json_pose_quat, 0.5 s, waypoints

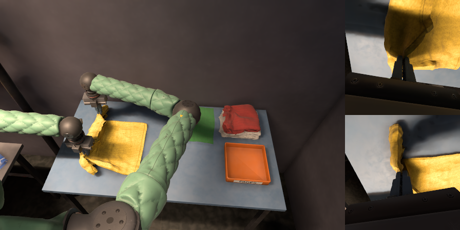R 810 -97 100, -4 1 -100, -12 -99 -1, 3. L 556 -47 109, 4 -1 -100, -28 -96 0, 4. Base. Camera -86 -366 1097, 63 -9 -77, -15 -99 -1
{"right": {"position": [0.810, -0.097, 0.100], "rotation": [0.005, -0.998, 0.061, 0.021], "gripper": 0.003}, "left": {"position": [0.556, -0.047, 0.109], "rotation": [0.003, 0.990, -0.140, 0.021], "gripper": 0.004}, "base": [0.000, 0.000, 0.000]}

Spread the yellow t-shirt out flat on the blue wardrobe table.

{"right": {"position": [0.809, -0.100, 0.111], "rotation": [0.005, -0.997, 0.069, 0.026], "gripper": 0.005}, "left": {"position": [0.555, -0.047, 0.121], "rotation": [0.002, 0.990, -0.139, 0.021], "gripper": 0.005}, "base": [0.000, 0.000, 0.001]}
